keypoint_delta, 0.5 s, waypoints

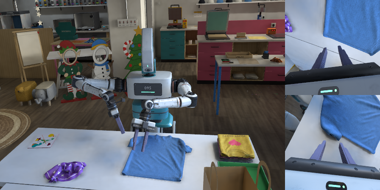R -173 865 1609, 32 93 -16, 15 -21 -97, 53. L -59 822 1303, -24 85 -46, 92 35 16, 44. Base. Camera 1725, -1 35 94, 100 4 0

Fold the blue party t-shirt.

R507501503468506495506506523 L464518505516494488511505497 B500500500
